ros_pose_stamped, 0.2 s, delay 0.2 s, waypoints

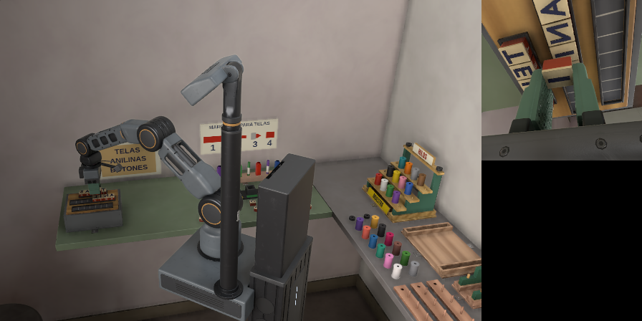R 621 -19 127, -1 0 -100, -60 80 1, 23. Base. Camera -564 1139 1095, 39 -79 -47, -89 -45 3
pose: {position: {x: 0.6207, y: -0.0188, z: 0.1271}, orientation: {x: 0.318, y: -0.948, z: -0.002, w: 0.004}}
gripper: {position: 0.0231}
base: {forward: 0.0000, left: 0.0000, turn_left: 0.000}

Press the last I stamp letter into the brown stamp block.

pose: {position: {x: 0.6438, y: 0.0108, z: 0.1211}, orientation: {x: 0.344, y: -0.939, z: -0.005, w: 0.001}}
gripper: {position: 0.0001}
base: {forward: 0.0004, left: 0.0000, turn_left: -0.001}
